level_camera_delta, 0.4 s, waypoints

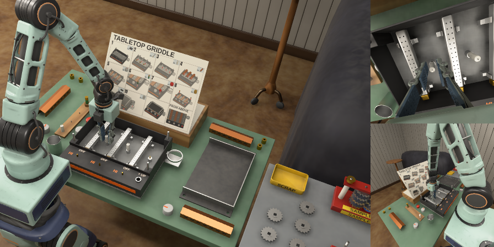R -220 1176 1099, 0 100 0, 92 0 -39, 24. Base. Camera 1241, 5 70 71, 100 -8 0

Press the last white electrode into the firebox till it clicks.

R500431500499500500500
